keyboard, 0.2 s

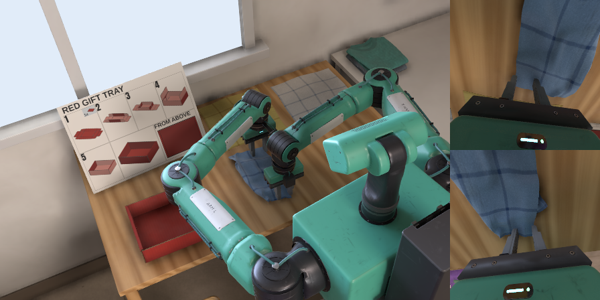R 65 1266 1004, 0 100 -1, 92 1 40, 29. L -5 1266 1193, -1 100 0, -91 -1 -41, 35. Base. Camera 2040, -7 72 69, 100 9 0

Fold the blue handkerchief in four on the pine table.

R> a1 s1 x1 L> r1 x7
